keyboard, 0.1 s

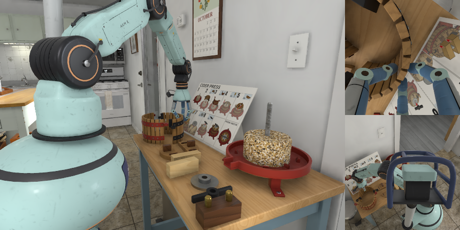R 44 250 1012, 0 100 -1, 94 1 34, 20, tips 0 -18 147, 16 9 147, -16 9 146. Base. Camera 351, 0 22 97, 100 2 0

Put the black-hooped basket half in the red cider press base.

> x20 thumb 0 11 -5 index -12 -7 -7 middle 11 -6 -7
